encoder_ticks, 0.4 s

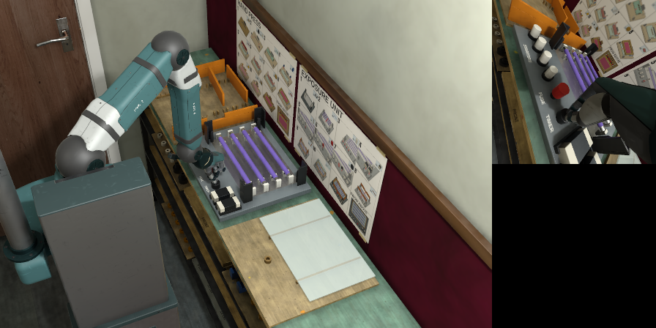R joints 64 58 122 -37 -8, 268 -404 879, -7 -4 -100, 54 -84 0, 0, tips 14 40 125, 17 51 126, 7 44 68. Torso joints 811. Base. Camera -1027 53 2225, 67 -29 -68, -40 -92 0
2776,2710,3436,1626,1956,0,14,40,125,17,51,126,7,44,68,811,0,0,2048

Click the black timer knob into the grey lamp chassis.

2776,2704,3445,1619,1955,0,15,49,122,18,44,124,7,44,69,811,0,0,2048
